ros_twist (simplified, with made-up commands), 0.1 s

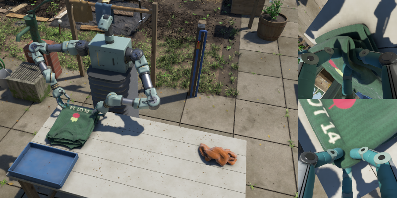R 358 -269 71, 29 49 -82, 55 -79 -28, 15, tips 0 -17 145, 12 7 144, -13 7 144. L 363 -21 70, -1 -65 -76, 6 76 -65, 22, tips 0 21 145, 16 -10 145, -16 -9 145. Base. Camera 1624 730 1523, -71 -19 -68, -27 96 1

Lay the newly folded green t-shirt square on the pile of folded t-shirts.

right_twist: {linear: {x: -0.017, y: -0.037, z: -0.002}, angular: {x: 0.00, y: 0.00, z: 0.00}}
right_gripper: {position: 0.017}
right_thumb: {thumb_x: 0.000, thumb_y: 0.000, thumb_z: 0.000}
right_index: {index_x: 0.000, index_y: 0.000, index_z: 0.000}
right_middle: {middle_x: 0.000, middle_y: 0.000, middle_z: 0.000}
left_twist: {linear: {x: -0.004, y: 0.050, z: 0.000}, angular: {x: 0.00, y: 0.00, z: 0.00}}
left_gripper: {position: 0.024}
left_thumb: {thumb_x: 0.000, thumb_y: 0.006, thumb_z: 0.011}
left_index: {index_x: 0.000, index_y: 0.000, index_z: 0.000}
left_middle: {middle_x: -0.012, middle_y: -0.006, middle_z: 0.007}
cmd_vel: {linear: {x: 0.000, y: 0.000}, angular: {z: 0.00}}
